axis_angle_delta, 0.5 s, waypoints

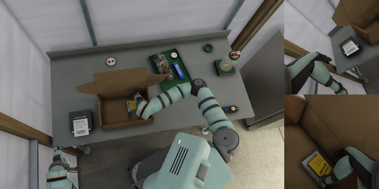R 473 -34 67, 0 0 -100, 96 -28 0, 57, tips 13 4 105, 18 74 105, 3 74 105. L 360 414 200, 0 0 -100, -100 0 0, 81, tips 13 10 103, 18 -89 104, 3 -89 105. Base. Camera 134 170 1283, 29 -19 -94, -47 -88 4

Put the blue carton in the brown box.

right position: -4.9 -7.5 11.7; rotation: 0.01 0.00 1.00 31.8; gripper: 5.8; thumb: 0.0 -0.1 0.0; index: 0.0 0.1 0.0; middle: 0.0 0.0 0.0
left position: 0.0 0.0 0.0; rotation: 1.00 0.05 0.03 0.1
base: 0.0 0.0 0.0
